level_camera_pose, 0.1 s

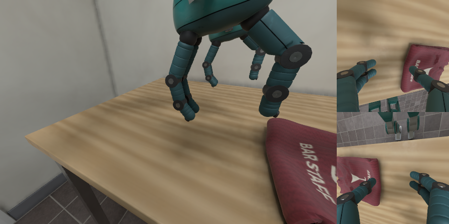R 73 68 142, 23 97 -11, -87 26 42, 73, tips 0 -46 146, 12 45 147, -12 45 146. L 165 69 315, 24 96 -14, 87 -28 -41, 72, tips 0 44 146, 12 -44 147, -12 -44 147. Base. Head 26 29. Camera 218, 0 48 88, 100 0 0
R518517286523597489413526542073t500500500i500500500m500500500 L541517329524596486587472459072t500500500i500500500m500500500 B500500500 E500500

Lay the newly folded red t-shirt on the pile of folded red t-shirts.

R520519285529595486415532542063t500498500i500499500m500499500 L543519328529594484585467459053t500485498i500514499m500514499
